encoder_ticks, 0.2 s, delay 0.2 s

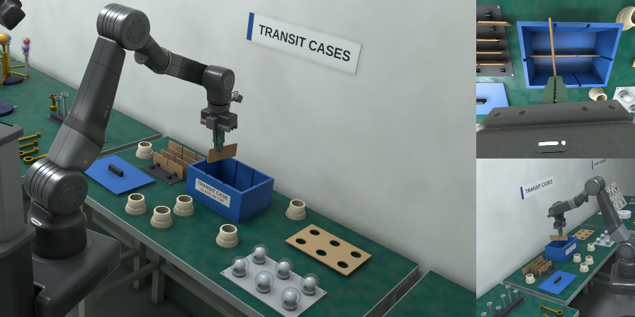R joints 16 35 77 -4 65 -2, 554 -226 988, 4 -7 -100, -22 -97 7, 2. Torso joints 428. Base. Camera -908 -827 1729, 84 31 -44, 39 -91 11
2232,2449,2921,2003,2785,2029,2,428,0,0,2048

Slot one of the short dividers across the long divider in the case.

2256,2446,2953,2048,2710,2051,0,428,0,0,2048
